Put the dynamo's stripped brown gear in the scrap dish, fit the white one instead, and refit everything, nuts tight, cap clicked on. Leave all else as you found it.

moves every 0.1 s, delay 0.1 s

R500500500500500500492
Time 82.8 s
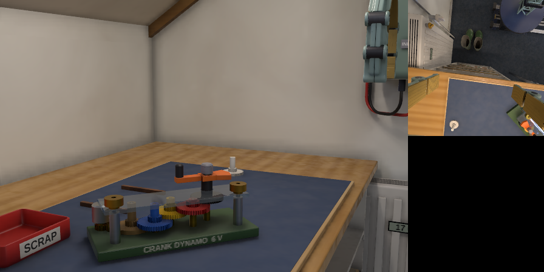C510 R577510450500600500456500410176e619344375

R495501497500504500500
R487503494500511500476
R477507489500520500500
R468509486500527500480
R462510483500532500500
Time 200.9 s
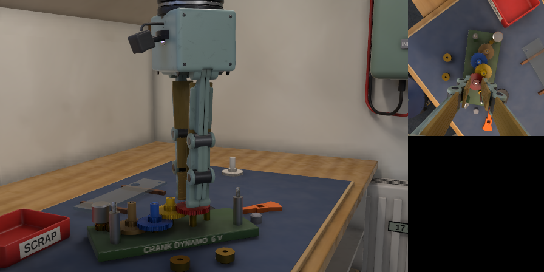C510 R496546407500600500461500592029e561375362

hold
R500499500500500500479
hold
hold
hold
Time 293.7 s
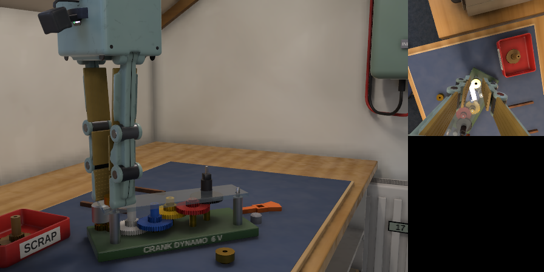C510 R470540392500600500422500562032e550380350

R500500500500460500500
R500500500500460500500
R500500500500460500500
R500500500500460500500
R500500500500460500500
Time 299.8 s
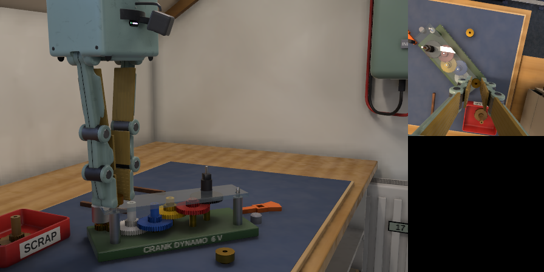C510 R470541392500600500444500417023e550380350

R500499500500540501500
R500499500500541501500
R499499500500540500500
R499499500499540500500
R499499500500540500500
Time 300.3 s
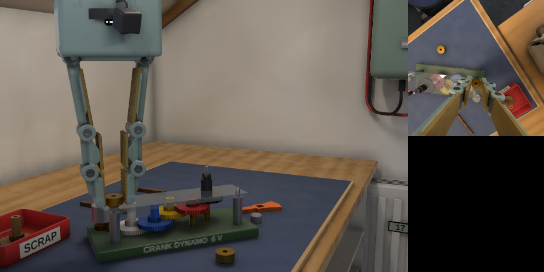C510 R470541392500600500402500478023e550380350

R500499500500540500500
R500499500500540500500
R500499500500540501500
R500499500500540501500
R499499500500540500500
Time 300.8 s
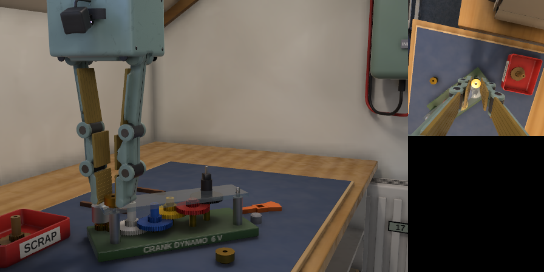C510 R470541392500600500414500551023e550380350

R499499500500541500500
R499499500500540500500
R500499500500540501500
R500499500500540501500
R500499500500540500500
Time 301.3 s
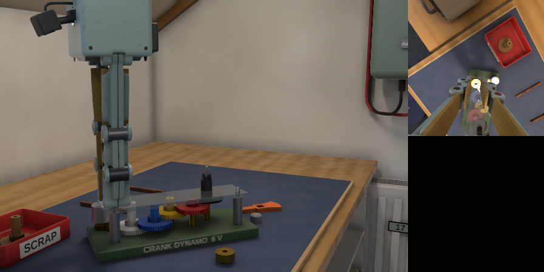C510 R470541392500600500474500596023e550380350

R499499500500541500500
R499499500500535500510
R500499500500520501508
hold
hold
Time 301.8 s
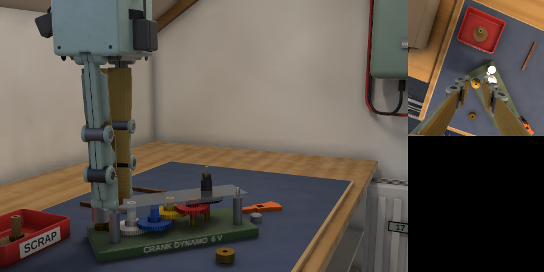C510 R470540392500600500522500598032e550380350

R500500500500494500500
R500500500500480500500
R500500500500466500500
R500501500500460500500
R500501499500459500500
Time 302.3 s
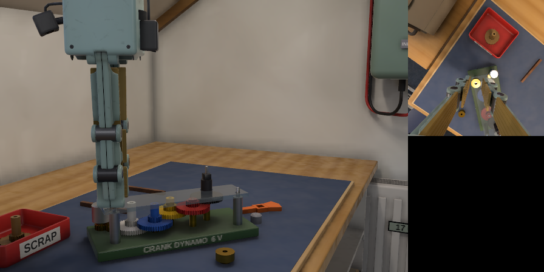C510 R470540392500600500479500598032e550380350

R500500500500460500500
R500499500500460500500
R500500500500460500500
R500500500500460500500
R500500500500460500500
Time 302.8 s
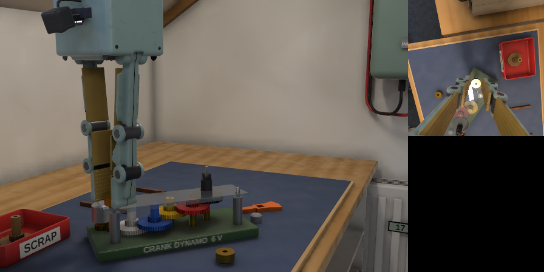C510 R470541392500600500417500556032e550379350

R500500500500460500500
R500500500500460500500
R500500500500460500500
R500500500500460500500
R499500500500459500500
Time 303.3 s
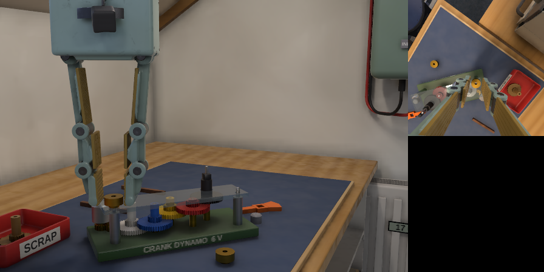C510 R470540392500600500401500484032e550379350

R500500500500460500500
R500500500500460500500
R500500500501460500500
R500500500501460500500
R500500500500460500500
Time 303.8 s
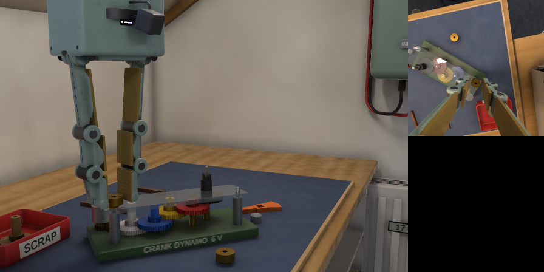C510 R470541392500600500440500420032e550379349

R500500500500460500500
R500501500500460500500
R500499500500460500500
R500500500500460500500
R500500500500460500500
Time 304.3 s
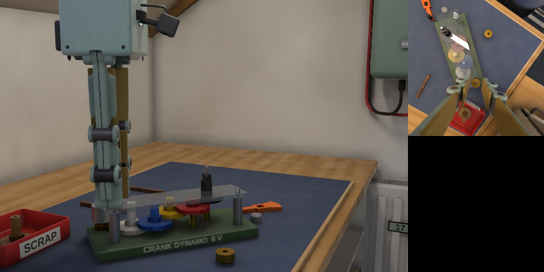C510 R470541392500600500512500401032e550379350

R500500500500460500500
R500500500500460500500
R500500500500460500500
R500500500500460500500
R500500500500460500500
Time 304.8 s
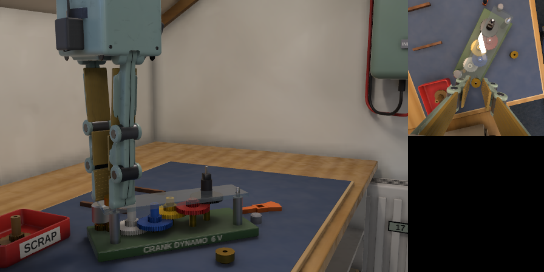C510 R470541392500600500577500437032e550380350

R500500500501460500500
R500500500501460500500
R500500500500460500500
R500500500500460500500
R500500500500460500500
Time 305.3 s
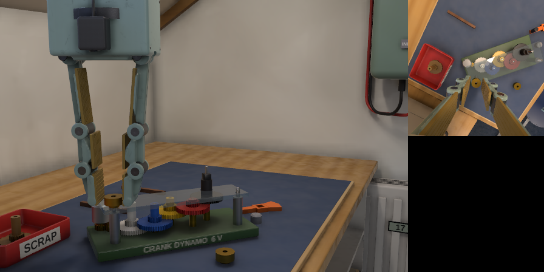C510 R470541392500600500600500508032e550380350

R500500500500460500500
R500500501500460500500
R500500500500460500500
R500500500500468500500
R500500500500483500500
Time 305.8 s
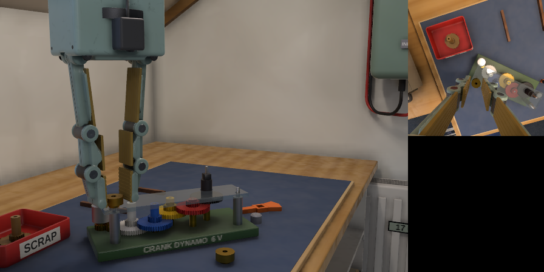C510 R470541392500600500570500571032e550380350

hold
hold
R500500500500501500483
hold
hold
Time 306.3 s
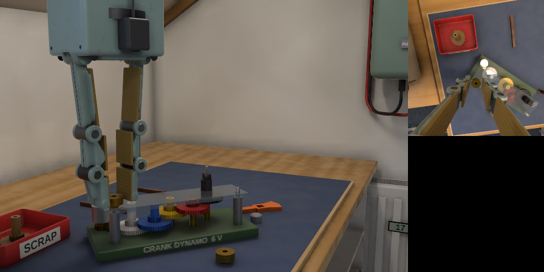C510 R470541392500600500567500574031e550380350

hold
hold
hold
hold
hold
R500500500500517500500
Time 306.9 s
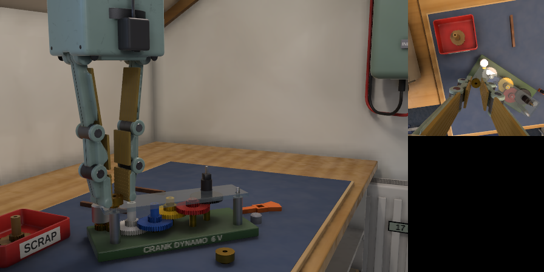C510 R470541392500600500567500574023e550380350

R500500500500534500500
R500500500500540500500
R500500499500540500500
R499500499500540500500
R500500500500540500500
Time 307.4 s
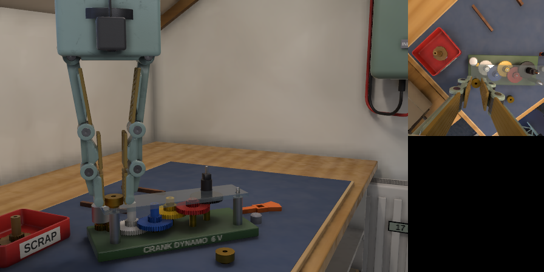C510 R470541392500600500599500513023e550380350

R500500500500541500500
R500500500500541500500
R499500500500540500500
R499500500500540500500
R499500500500540500500
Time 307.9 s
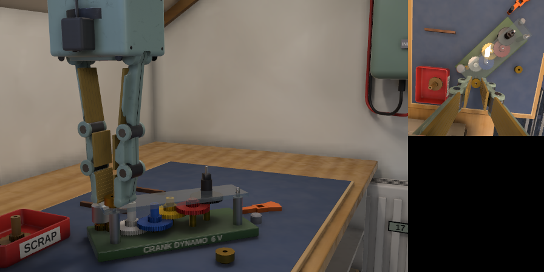C510 R470541392500600500580500440023e550380350

R499500500500540501500
R500500500500540501500
R499500500500541500500
R499500500500540500500
R499500500500540500500
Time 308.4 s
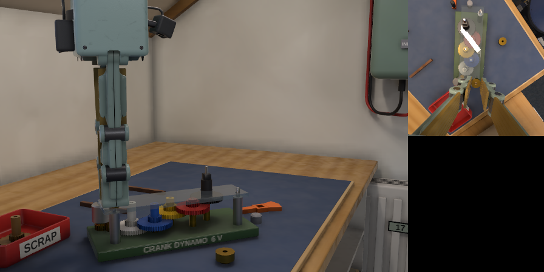C510 R470541392501600500517500401023e550380349

R500500500500540501500
R500500500500541501500
R499500500500541501500
R499499500500540500500
R499499500500540500500
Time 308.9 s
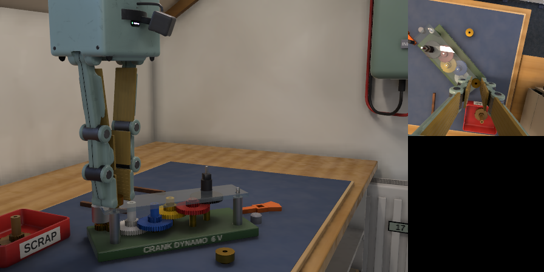C510 R470541392500600500444500417023e550380350

R499499500500540500500
R499499500500540500500
R500499500500540501500
R500499500500540501500
R499499500500540500500
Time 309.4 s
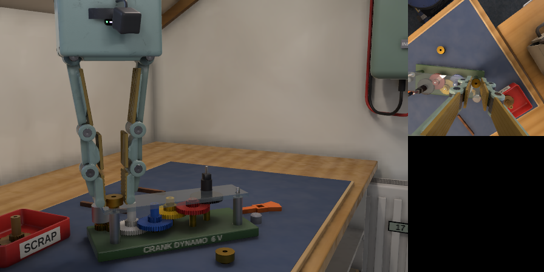C510 R470541392500600501402500479023e550379349

R499499500499540500500
R499499500500541500500
R500499500500541500500
R500499500500540501500
R500499500500540501500
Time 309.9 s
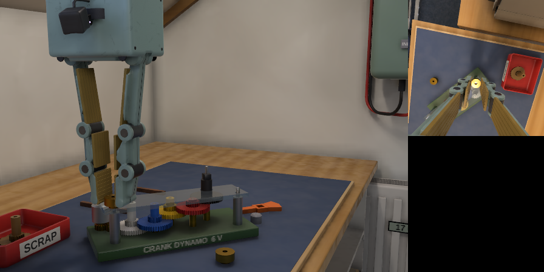C510 R470541392500600500411500546023e550380350

R500499500500540500500
R500499500500540500500
R500499500500541500500
R500499500500540500500
R500499500500540500500
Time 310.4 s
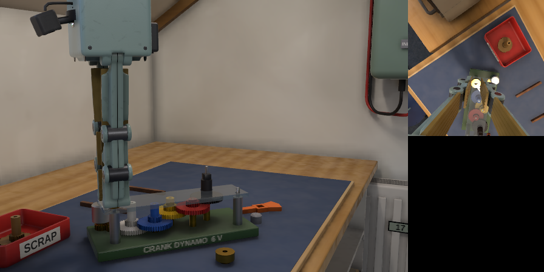C510 R470541392500600500474500597023e550380350

R500499500500540500500
R500499500500535500510
R500499500500520500508
R500499500500507500500
hold
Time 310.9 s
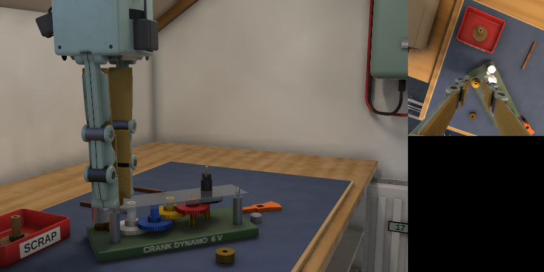C510 R470540392500600500523500597031e550380350

R500501499500494500500
R500500499500479500500
R500500500500465500500
R500500500500460500500
R500500500500460500500
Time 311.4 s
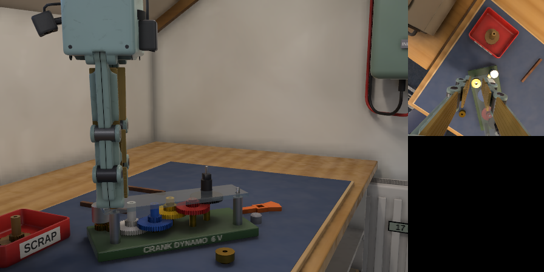C510 R470540392500600500480500598032e550380350

R500500500500460500500
R500500500500459500500
R500500500500460500500
R500500500500460500500
R500500500500460500500
